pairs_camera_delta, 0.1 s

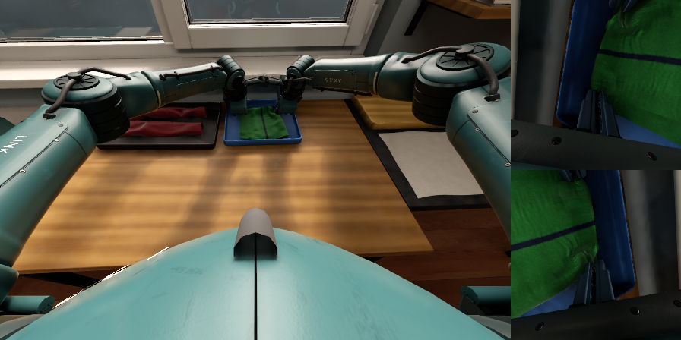R 81 -222 685, -18 12 98, -5 -99 11, 3. L -41 -218 681, 12 11 99, 4 99 -12, 4. Base. Head 0 52. Camera 432, 0 -62 -78

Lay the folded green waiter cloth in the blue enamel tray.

R: position x=+0 y=+0 z=+1 rotation rx=+0.1 ry=+0.0 rz=+0.0 grip=+21 | L: rotation rx=+0.1 ry=+0.0 rz=+0.0 grip=+21 | base forward=+0 left=+0 turn_left=+0.0
